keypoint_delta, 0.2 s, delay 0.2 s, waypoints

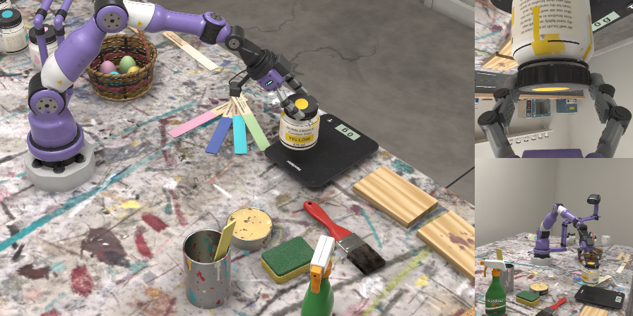R 138 1013 1338, 68 73 -10, 14 1 99, 69. Camera 1173, 0 66 75, 100 0 0

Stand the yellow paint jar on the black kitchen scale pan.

R541535501517500538487499521
